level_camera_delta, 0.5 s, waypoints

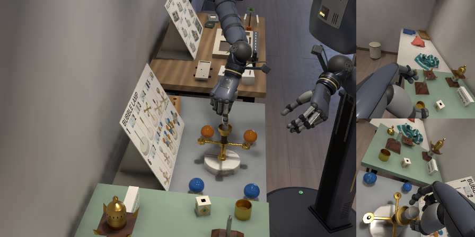R 179 854 1336, 0 100 0, -54 0 -84, 15, tips 5 25 125, 26 66 126, 6 44 69, -10 41 62, -22 40 55. L 326 714 1110, -77 63 -7, -6 4 100, 64, tips 15 -7 125, 24 -86 125, 6 -86 125, -10 -40 66, -21 -39 60. Camera 1864, 1 54 84, 100 -2 0

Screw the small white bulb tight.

R500500500500500500485t503516499i499485498m500500499r500500500l500500500 L500500500500500500499t500500500i500500500m500500500r500500500l500500500
